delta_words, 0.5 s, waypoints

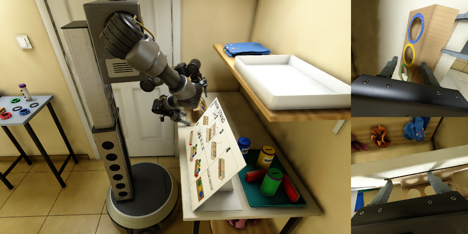R 63 683 951, 83 54 15, -18 0 98, 91. L 156 573 1042, 25 97 1, -97 25 -3, 61. Base. Camera 700, -1 57 82, 100 1 0

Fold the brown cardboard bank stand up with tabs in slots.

R right 2 down 8 near 1 tipleft 1 L left 32 down 81 near 2 tipnear 1 tipleft 16 open 1 B500500500
